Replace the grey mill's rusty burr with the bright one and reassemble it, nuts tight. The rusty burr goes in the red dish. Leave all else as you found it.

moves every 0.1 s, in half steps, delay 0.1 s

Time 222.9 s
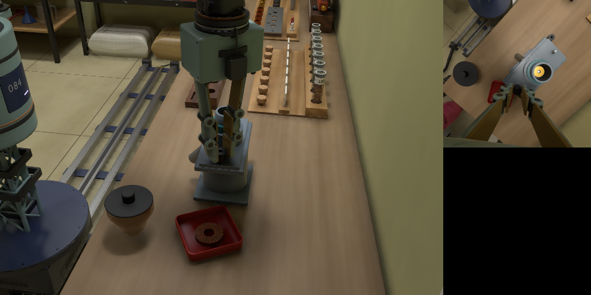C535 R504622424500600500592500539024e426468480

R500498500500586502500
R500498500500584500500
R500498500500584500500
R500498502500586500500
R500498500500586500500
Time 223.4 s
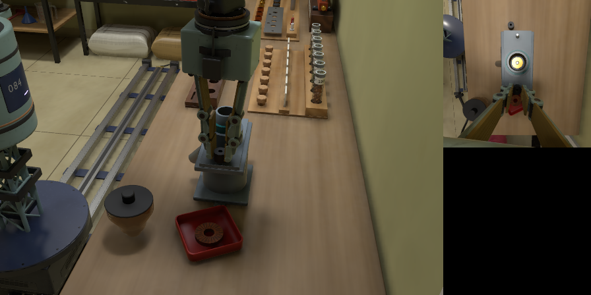C535 R504622424500600499593500464023e427468480

R500496500500584500500
R500496500500584500500
R500496500500586498500
R500496500500586498500
R500496500500584500500
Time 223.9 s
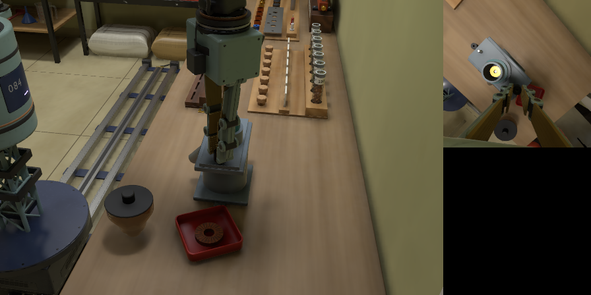C535 R504622424500600500542500409023e427468480

R500496500500584500500
R500496500500586500500
R500496500500580500511
R500496500500550500500
R500496500500520500500
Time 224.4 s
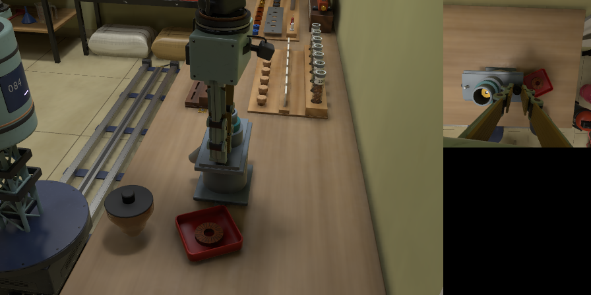C535 R504622424500600500468500405023e427468480

hold
hold
hold
hold
hold
R500502500500466500500
